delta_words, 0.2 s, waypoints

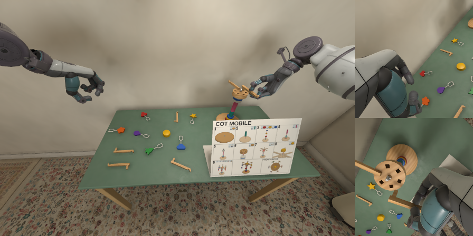R 378 328 541, -92 39 -8, 39 92 -3, 0, tips 24 43 133, 27 70 135, 9 56 78. L -352 280 420, 0 100 1, -35 1 -94, 8, tips 24 -38 133, 26 -79 136, 9 -54 93. Base. Head -2 43. Camera 645, 0 69 73, 100 0 0

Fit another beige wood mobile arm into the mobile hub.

R right 14 down 6 away 6 tipaway 1 cw 3 tipleft 3 open 1t501509496i501491495m500499500 L right 0 close 1t501501500i501500500m500500500 B500500500
